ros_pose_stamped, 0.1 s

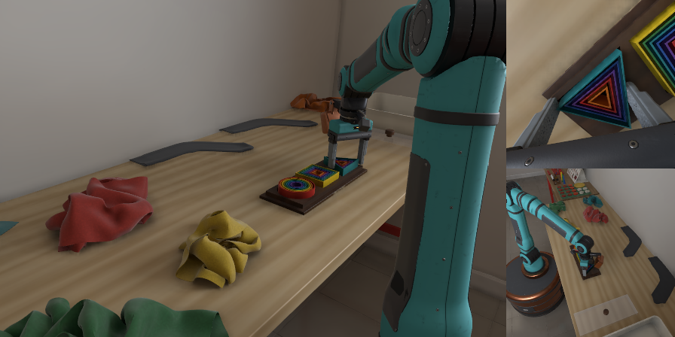R 254 -567 38, 0 0 -100, 75 66 0, 85. Camera 161 527 462, 29 -87 -39, -94 -33 3
pose: {position: {x: 0.2542, y: -0.5669, z: 0.0377}, orientation: {x: 0.413, y: 0.911, z: -0.001, w: 0.001}}
gripper: {position: 0.0848}

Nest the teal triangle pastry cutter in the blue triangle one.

pose: {position: {x: 0.2544, y: -0.5672, z: 0.0327}, orientation: {x: 0.413, y: 0.911, z: -0.001, w: 0.001}}
gripper: {position: 0.0838}
